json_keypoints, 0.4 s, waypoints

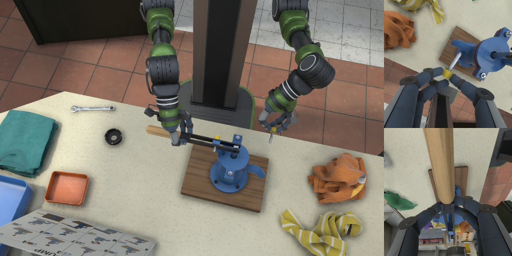R 552 -39 266, 4 32 -95, -100 6 -2, 16, tips 0 -17 145, 12 16 146, -12 16 146. L 469 219 259, 20 -1 -98, 33 -94 8, 4, tips 0 10 144, 12 -17 147, -12 -5 143. Camera 1038 64 1277, -45 -8 -89, -18 98 1
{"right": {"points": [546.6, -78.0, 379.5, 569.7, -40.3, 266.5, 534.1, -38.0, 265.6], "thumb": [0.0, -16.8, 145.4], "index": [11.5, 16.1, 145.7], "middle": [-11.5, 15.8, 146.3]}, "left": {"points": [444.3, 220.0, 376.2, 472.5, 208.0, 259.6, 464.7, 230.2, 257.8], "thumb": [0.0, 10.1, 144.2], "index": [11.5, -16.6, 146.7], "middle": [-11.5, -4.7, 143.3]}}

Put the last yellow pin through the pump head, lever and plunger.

{"right": {"points": [547.1, -77.4, 379.8, 562.4, -39.3, 266.5, 541.2, -38.0, 266.1], "thumb": [0.0, 9.0, 133.1], "index": [11.5, -5.4, 135.2], "middle": [-11.5, -6.2, 137.0]}, "left": {"points": [450.7, 124.3, 387.0, 474.5, 114.2, 269.4, 467.4, 132.8, 268.0], "thumb": [0.0, 1.6, 140.6], "index": [11.5, -2.9, 141.2], "middle": [-11.5, -5.1, 143.3]}}
